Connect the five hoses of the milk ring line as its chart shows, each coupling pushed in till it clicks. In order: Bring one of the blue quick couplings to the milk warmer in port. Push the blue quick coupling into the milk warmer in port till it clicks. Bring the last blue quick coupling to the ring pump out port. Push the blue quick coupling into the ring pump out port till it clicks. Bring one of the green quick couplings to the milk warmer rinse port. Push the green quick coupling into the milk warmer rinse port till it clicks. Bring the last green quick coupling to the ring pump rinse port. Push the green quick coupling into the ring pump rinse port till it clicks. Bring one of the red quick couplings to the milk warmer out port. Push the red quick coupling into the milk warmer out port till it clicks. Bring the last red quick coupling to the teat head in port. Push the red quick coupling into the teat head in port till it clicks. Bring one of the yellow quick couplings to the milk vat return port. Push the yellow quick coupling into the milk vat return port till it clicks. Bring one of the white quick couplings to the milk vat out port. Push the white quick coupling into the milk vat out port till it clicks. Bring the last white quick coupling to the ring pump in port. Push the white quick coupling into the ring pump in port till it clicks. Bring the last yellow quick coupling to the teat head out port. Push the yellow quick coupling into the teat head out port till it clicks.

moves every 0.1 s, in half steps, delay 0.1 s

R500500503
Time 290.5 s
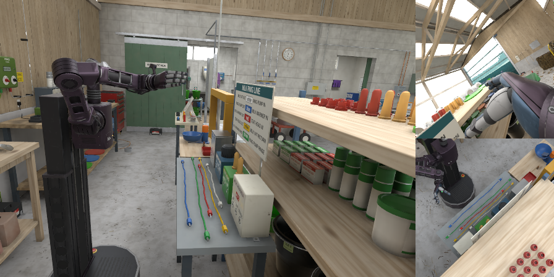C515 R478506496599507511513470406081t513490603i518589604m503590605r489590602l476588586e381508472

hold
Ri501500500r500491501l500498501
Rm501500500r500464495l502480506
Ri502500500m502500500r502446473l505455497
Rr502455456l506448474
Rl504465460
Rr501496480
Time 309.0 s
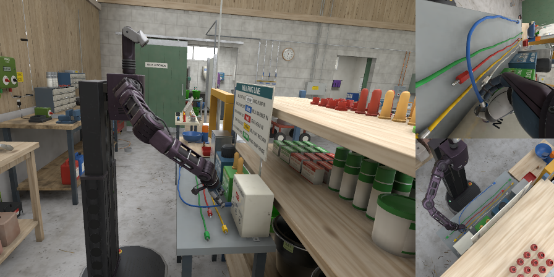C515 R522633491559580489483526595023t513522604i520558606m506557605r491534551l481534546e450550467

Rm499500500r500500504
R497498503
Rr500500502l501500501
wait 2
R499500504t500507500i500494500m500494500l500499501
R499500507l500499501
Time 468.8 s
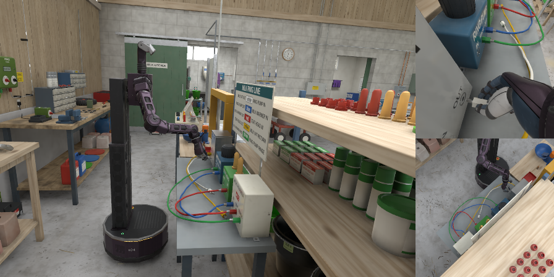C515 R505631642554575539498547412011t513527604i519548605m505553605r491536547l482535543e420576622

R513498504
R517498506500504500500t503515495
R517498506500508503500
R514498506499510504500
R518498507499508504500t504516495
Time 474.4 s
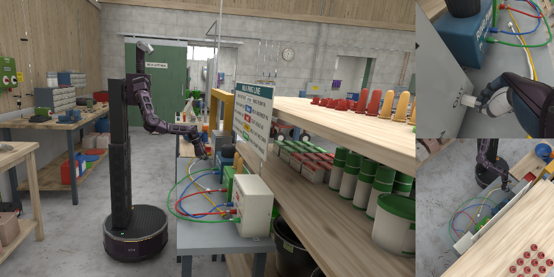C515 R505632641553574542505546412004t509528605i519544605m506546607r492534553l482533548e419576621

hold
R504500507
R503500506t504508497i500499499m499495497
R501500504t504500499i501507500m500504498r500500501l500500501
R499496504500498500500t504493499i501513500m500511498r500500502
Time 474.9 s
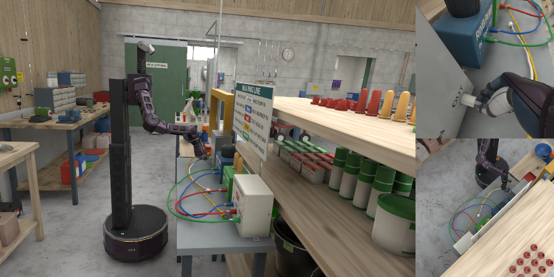C515 R505632641554573542506547412004t509528605i519544605m506546607r492534554l482533548e418576621

R487476502494492500500t503491500i501514501m500512499
R477456497489486500500t501491500i500512500m499510499l500500501
R472454497486480500500i500505500m499505500
R475466497483474500500t500498500m500501500
R479480499477470500500
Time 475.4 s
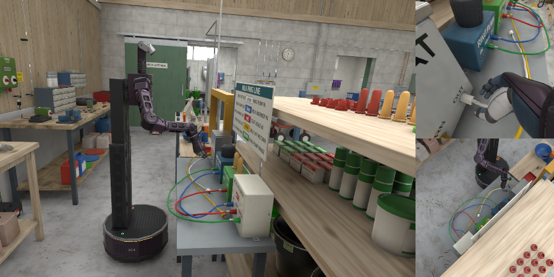C515 R501626641550575542513541410027t512520604i520560605m505560605r492534555l482533550e416572616

R483484500476468499500
R483486500476468499500
R483488500477466500500e496468476
R483490500476466502500
R486490500475466500500
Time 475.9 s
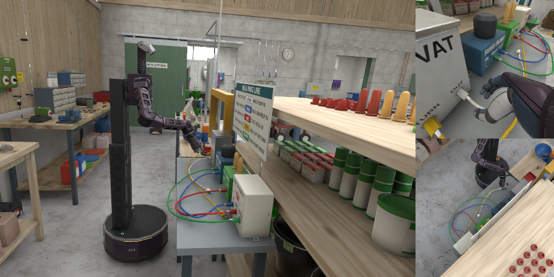C515 R496622640539583539538524411028t512519604i520560605m506559605r492534555l482533550e413565610

R489492500475466500500
R492494500476466499500
R493496501476466499500
R494496503475468500500
R494498503475468500500
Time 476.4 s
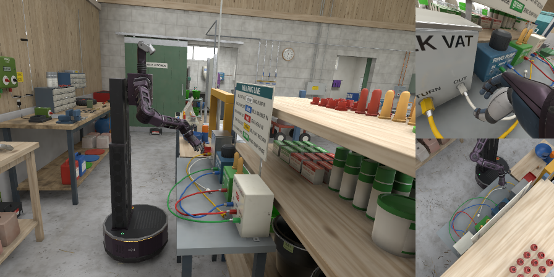C515 R493621640529591530563505422028t512519604i520560605m506559605r492534555l482533550e413560606

R494498503476466499500
R494498503476466499500
R494498503477466500500
R496498501476468502500
R496498501475466500500
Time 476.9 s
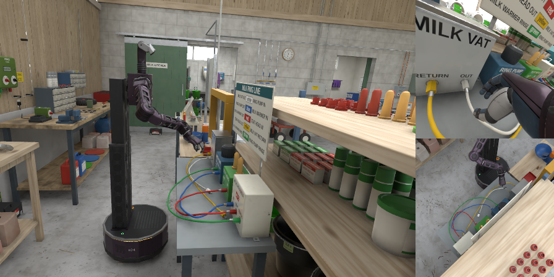C515 R491621639523596518582491444028t512519604i520560605m506559605r492534555l482533550e413557605

R496500504475466500500
R496500504476466499500
R494500503476466499500
R496500501476466499500
R496500501475468500500
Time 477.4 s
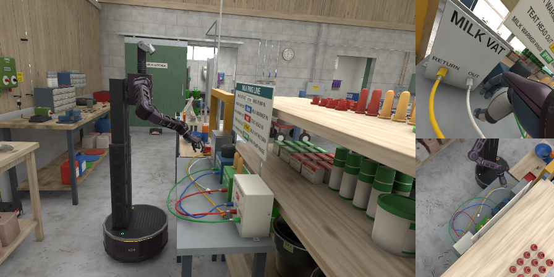C515 R490621639520598503595481474028t512519604i520560605m506559605r492534555l482533550e413555603

R497500503475468500500
R494500503476466502500
R494500503477466500500
R494500503476466499500
R494500503476468499500
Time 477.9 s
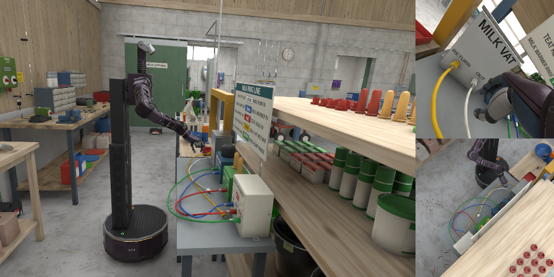C515 R489621639521597488598479506028t512519604i520560605m506559605r492534555l482533550e413552602

R494500503475466500500
R494502503475466500500
R494502503475466500500
R494500503477468500500
R496500501480472500500
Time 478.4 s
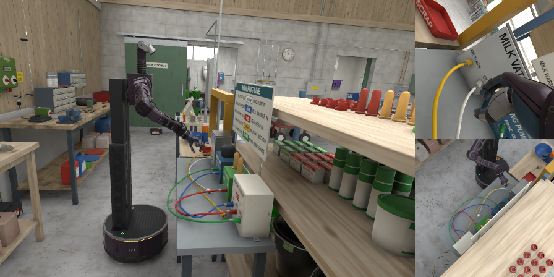C515 R488621638527593474591484538028t512519604i520560605m506559605r492534555l482533550e413550601

R496500501484478499500
R497500500490488499500
R499500501
hold
hold
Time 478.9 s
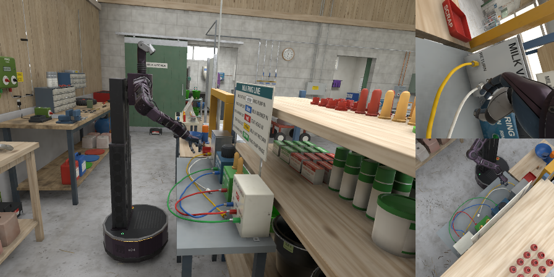C515 R488621638532589468584489553028t512519604i520560605m506559605r492534555l482533550e413548601

B500498500
B500493500
B500485500
B500477500
B500469500
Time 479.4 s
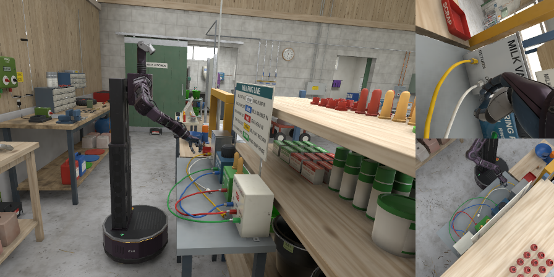C515 R488621634532589468584489553028t512519604i520560605m506559605r492534555l482533550e413548598

B500463500
B500457500
B500452500
B499448499
B499446499
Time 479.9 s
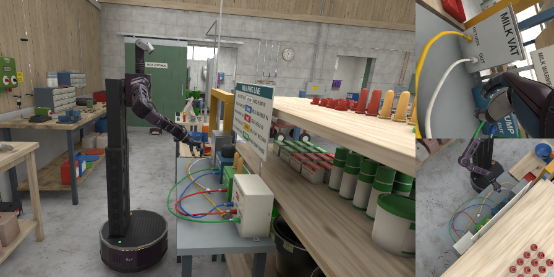C515 R491621611532589468584488553028t512519604i520560605m506559605r492534555l482533550e416548577

B500444500
B500443500
B500445500
B500445500
B500449500
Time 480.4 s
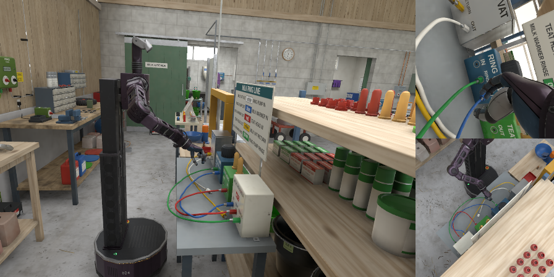C515 R495621581532589468584488553028t512519604i520560605m506559605r492534555l482533550e420548546

B499453500
B499457500
B500463500
B500470500
B500477500
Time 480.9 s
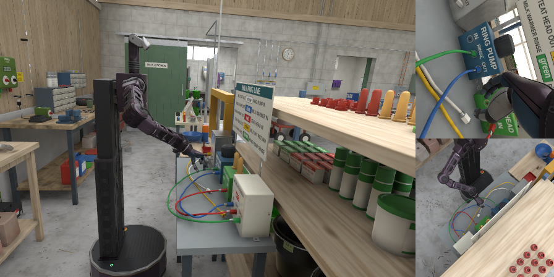C515 R498621557532589468584488553028t512519604i520560605m506559605r492534555l482533550e423548522

B500485500
B500493500
hold
hold
R510528498494500497500
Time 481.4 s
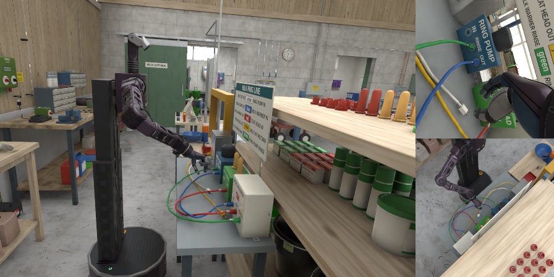C515 R499621552532589468584488553028t512519604i520560605m506559605r492534555l482533550e424548515

R521558490489502494500
R527576487486502492500
R527574487486502492500
R523564486
R521552484
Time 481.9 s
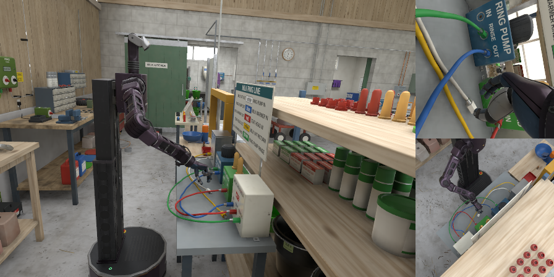C515 R504636549536584460584489553028t512519604i520560605m506559605r492534555l482533550e425560521

R517542483499500499500
R513534484
R506520491
hold
hold
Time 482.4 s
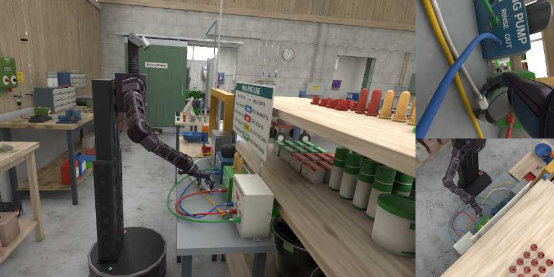C515 R508644545537583459584489553027t511519604i520560605m506559605r492534555l482533550e426567526

hold
R501502501t501504500i500496500m500495500
R501502504
Ri500496500m500495500
Rt501504500i500495500m500495500
Rm500495500
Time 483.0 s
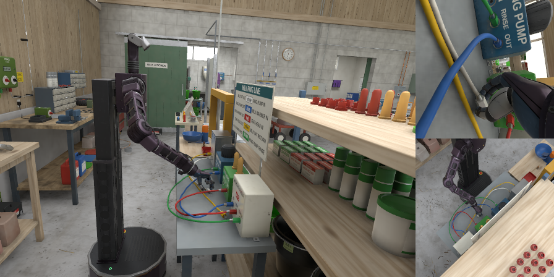C515 R508644546537583459584488553020t512523604i520557605m506554605r492534555l482533550e427567526

Rt501498500i500495500m500497500
Ri500494500m500501500
Ri500494499
R497502500i500493499
R497496500499498501500i500492499
R496472504496492501500
R494446509493486501500t500507499i500497499m499496499
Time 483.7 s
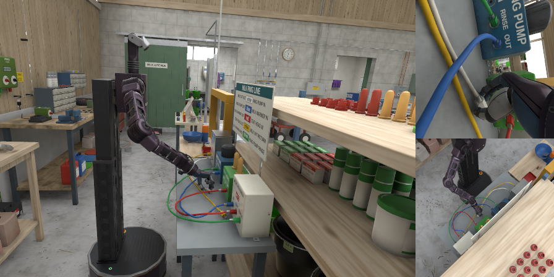C515 R508643546537583459584489554019t513520604i520550606m506554606r492534555l482533550e427566525

R494430514490476502500t501519495i499495497m499491496r500500498l500500498
R492432520487468504500
R492446523486464506500t502517495i498493497r500500497l501500498
R492464526486464503500t502519494i498490497m500492497l501501498
R493478527486464503500t502522492i498488496m500491496r500500498
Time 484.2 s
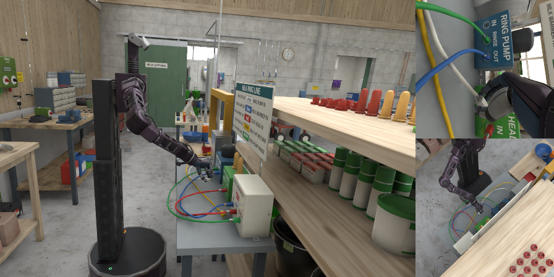C515 R507629549544581461571496570015t513524604i520551605m505551604r492534553l482533548e428554519

R492486528486464503500r500500498l500500498
R492490528486464503500t501522492i498487495m500490496r500500498l500500498
R492494528486462503500r500500498
R493496533486462506500
R492498537486464506500t501522492i497487495r500500498l500500498
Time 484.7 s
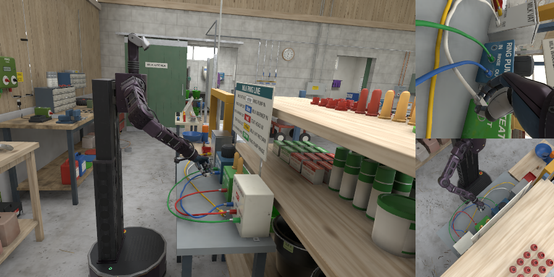C515 R505626557555577467542509590013t514525604i521551605m506550604r492534550l482534545e432547517

R493496544486464506500
R491496552486464503500
R492494574489468503500
R492496593489472503500m499492497r500501499l500501499e551500531
R495494610492478503500e558506541
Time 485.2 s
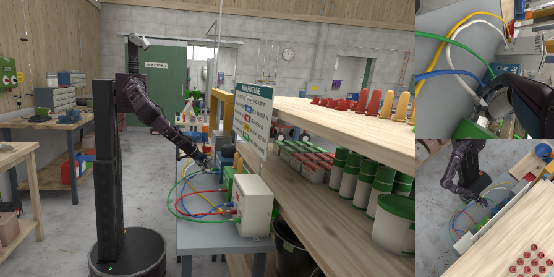C515 R504625568560575474517519597013t513524604i520550605m506550604r492534549l482534543e439545520

R494496615493482501500e557516548
R491502617496488501500t504526489i497487495m499490496r500501499l500501500e554524553
R493510616496492501500t506529487i497487494m499488495e550536560
R498520610499496501500t506528486m498483490e544544566
R504532593500498500500t504516493i499491497m499491496r499501499
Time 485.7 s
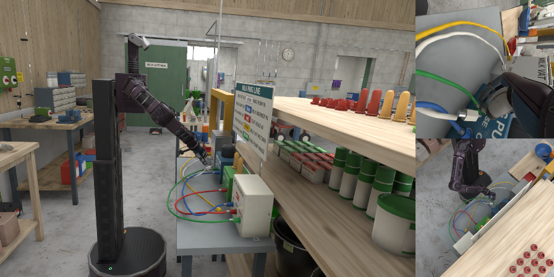C515 R503625595563575479502525597000t512538600i518542603m505544602r492535547l482535543e453549532

R517534559t504517492i499488496m499491496
R529530528t500493505i502501502m501502504r500498509l501497507
R523518508t500494505i501499502m502502504
Rt500494505m502503504
Rt499498503m501500501
